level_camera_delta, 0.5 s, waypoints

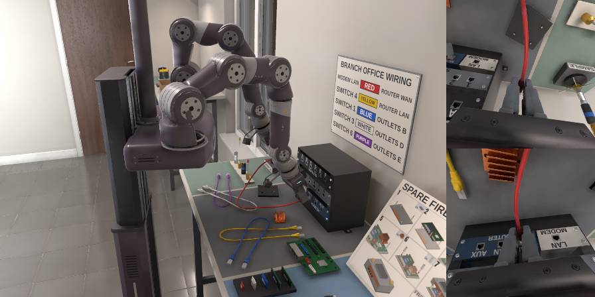R 275 666 1154, 43 89 16, -34 0 94, 12. L 204 575 1334, 42 90 11, -25 0 97, 12. Base. Camera 735, -1 38 93, 100 2 0

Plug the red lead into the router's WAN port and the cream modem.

R499501501502496496488 L500500500500500500488 B500500500
